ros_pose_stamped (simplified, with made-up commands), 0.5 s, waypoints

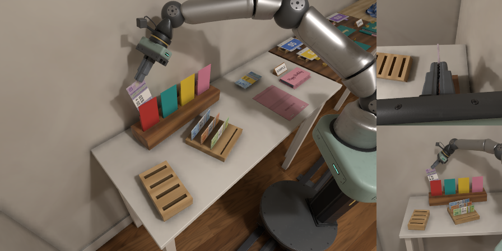R 784 -111 299, 52 51 -69, 70 -72 0, 2. Base. Camera 635 512 726, -1 -69 -73, -100 2 -1
pose: {position: {x: 0.7844, y: -0.1112, z: 0.2994}, orientation: {x: -0.851, y: -0.344, z: -0.367, w: 0.150}}
gripper: {position: 0.0019}
base: {forward: 0.0000, left: 0.0000, turn_left: 0.000}

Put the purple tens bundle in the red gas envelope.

pose: {position: {x: 0.7616, y: -0.1343, z: 0.2660}, orientation: {x: -0.808, y: -0.326, z: -0.455, w: 0.183}}
gripper: {position: 0.0000}
base: {forward: 0.0000, left: 0.0001, turn_left: 0.000}
